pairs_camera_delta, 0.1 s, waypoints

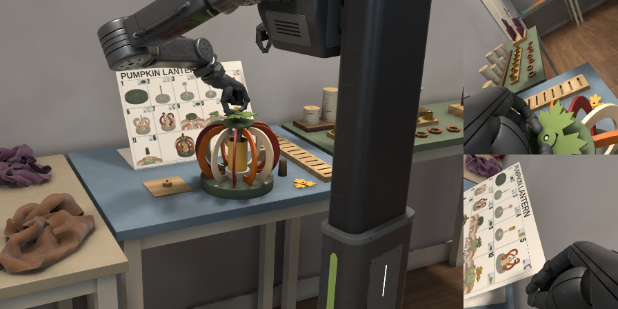R 108 -335 1943, -2 94 35, -97 -10 22, 0, tips 13 37 104, 20 44 105, 5 42 106, -8 35 51, -18 34 46. L 15 -110 1636, 14 96 23, -76 25 -61, 8, tips 14 -25 91, 15 -53 92, 5 -37 56, -9 -35 50, -18 -34 46. Base. Camera 1472, 1 -94 -35

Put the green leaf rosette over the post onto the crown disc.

R: position x=+0 y=+0 z=+0 thumb thumb_x=+0 thumb_y=+5 thumb_z=-2 index index_x=-1 index_y=-2 index_z=-1 middle middle_x=+0 middle_y=-2 middle_z=-2 ring ring_x=+0 ring_y=+0 ring_z=+0 little little_x=+0 little_y=-1 little_z=+1 | L: position x=+0 y=+9 z=+4 rotation rx=+0.1 ry=+0.0 rz=-0.1 grip=-8 thumb thumb_x=+0 thumb_y=-3 thumb_z=-1 index index_x=+0 index_y=+3 index_z=-2 middle middle_x=+0 middle_y=+0 middle_z=-1 ring ring_x=+0 ring_y=+0 ring_z=-1 little little_x=+0 little_y=+0 little_z=+0 | base forward=-1 left=+0 turn_left=+0.0
